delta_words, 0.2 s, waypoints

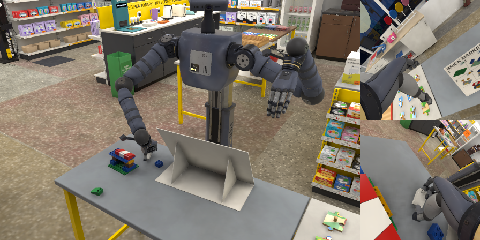R -191 900 1355, 1 100 6, 15 -6 99, 27, tips 16 18 108, 16 75 107, 6 45 69, -10 40 61, -21 39 55. L 336 464 999, 0 100 0, 57 0 82, 96, tips 15 12 123, 21 -106 124, 4 -106 125, -13 -107 122, -28 -104 102. Base. Camera 907, -1 45 89, 100 2 0

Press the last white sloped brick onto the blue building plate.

R up 15 tipaway 0 close 15t501514496i502489497m500500498r500501498l500500498 L right 0 B500500500
